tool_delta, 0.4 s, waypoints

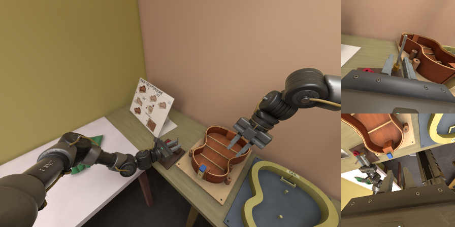R 243 417 296, -42 90 -15, 59 14 -80, 28. L 38 604 469, 81 15 57, 58 0 -82, 26. Base. Camera 1540, 0 63 78, 100 0 0

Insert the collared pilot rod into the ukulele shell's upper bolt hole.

R500500500 L498500508500500500500 B500500500
